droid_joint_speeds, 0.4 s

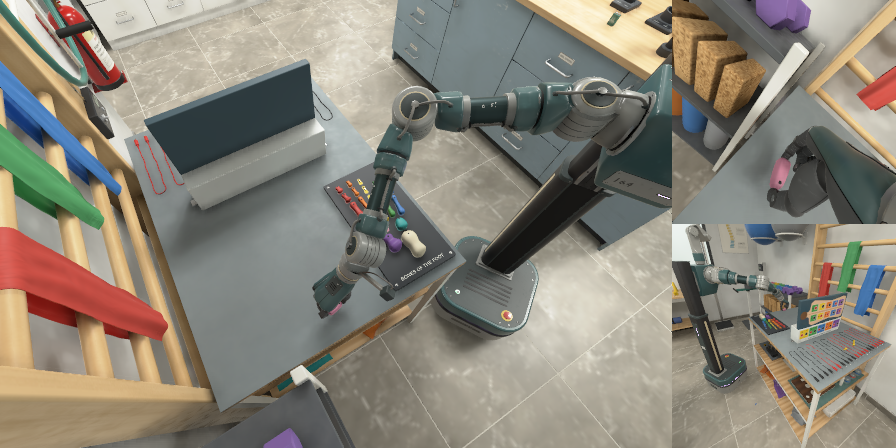R joints 75 70 -101 79 55 -37 56, 585 -475 835, 1 0 -100, 92 -40 0, 26, tips 15 17 125, 15 73 125, 6 43 72, -10 40 64, -21 39 57. Torso joints 708. Base. Camera 768 -345 1692, -41 -25 -88, -49 87 -2

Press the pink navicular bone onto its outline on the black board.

[0.07, 0.31, 0.06, 0.07, 1.40, 0.26, -2.22, 0.88, -0.001, 0.003, -0.002, 0.000, 0.000, 0.000, 0.000, 0.000, -0.010, 0.000, 0.000, -0.010, 0.001, 0.001, -0.007, 0.000, 0.000, 0.000, 0.000]
